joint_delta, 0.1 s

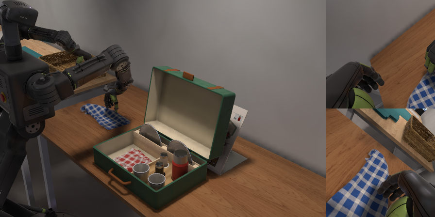R joints 105 5 -145 76 4 29 92, 496 26 73, -1 1 -100, 0 100 1, 50, tips 15 14 125, 21 80 125, 4 79 125, -13 80 121, -28 82 109. L joints 106 56 -99 126 64 -77 74, 457 196 245, 0 1 -100, -100 -1 0, 50, tips 15 -14 124, 21 -79 125, 4 -80 125, -13 -80 121, -28 -82 109. Torso joints 435. Base. Camera -541 -1508 1021, 60 65 -46, 74 -67 1

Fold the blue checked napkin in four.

R496503500500499499497499t500500500i500500500m500500499r500500500l500500500 L500500500500500500500501t500500500i500499500m500500500l500500500 B500500500
